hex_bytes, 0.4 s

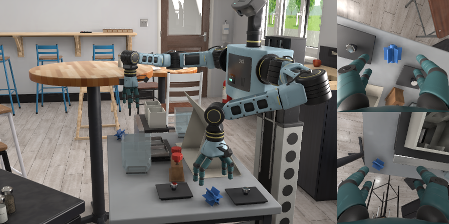R -179 424 1758, 0 100 0, 33 0 -94, 99, tips 19 -58 131, 19 58 131, -19 57 131, -19 -57 131. L 155 534 1163, 0 100 0, -90 0 -44, 98, tips 19 57 131, 19 -57 131, -19 -57 131, -19 57 131. Base. Camera 633, 0 26 97, 100 -1 0

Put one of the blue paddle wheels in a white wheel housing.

8008008008008008001C78008008008008008008008008008008008008037F88BA81A7F080054580076080080088B800800890800800764802800800800
